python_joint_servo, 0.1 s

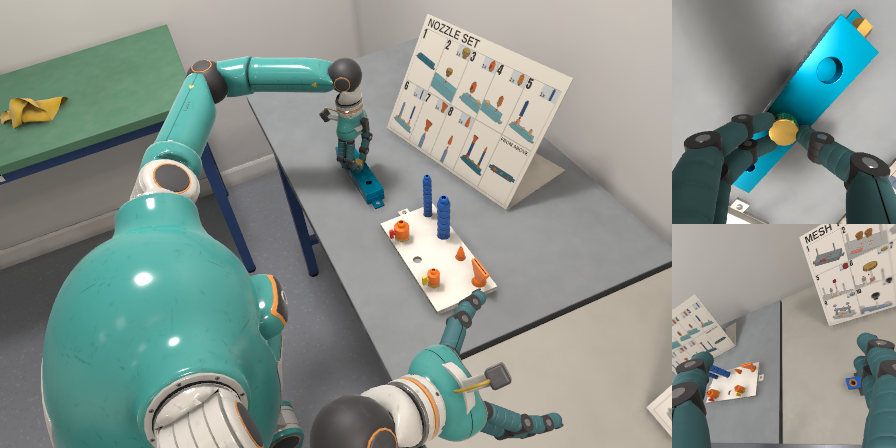R joints 25 79 51 139 -90 89 -26, 387 -320 329, 83 25 -50, 2 -91 -42, 126, tips 0 -75 146, 12 74 147, -12 74 147. L joints 74 87 -55 100 -86 87 66, 472 395 52, 1 0 -100, 82 57 0, 16, tips 0 19 145, 12 -16 146, -12 -13 146. Torso joints 448. Base. Camera 175 -558 885, 15 68 -72, 92 -36 -14
right.servo_j([0.436, 1.382, 0.889, 2.424, -1.569, 1.546, -0.452])
right.gripper.move(0.126)
right.move_thumb(0.000, -0.075, 0.146)
right.move_index(0.012, 0.074, 0.147)
right.move_middle(-0.012, 0.074, 0.147)
left.servo_j([1.289, 1.519, -0.960, 1.741, -1.493, 1.522, 1.151])
left.gripper.move(0.016)
left.move_thumb(0.000, 0.019, 0.145)
left.move_index(0.012, -0.016, 0.146)
left.move_middle(-0.012, -0.013, 0.146)
torso.move(0.448)
base.move(0.000, 0.000, 0.000)

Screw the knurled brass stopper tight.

right.servo_j([0.437, 1.383, 0.888, 2.423, -1.569, 1.545, -0.451])
left.servo_j([1.276, 1.516, -0.942, 1.740, -1.497, 1.527, 0.693])
left.gripper.move(0.001)
left.move_thumb(0.000, -0.006, 0.133)
left.move_index(0.012, 0.006, 0.137)
left.move_middle(-0.012, 0.007, 0.137)
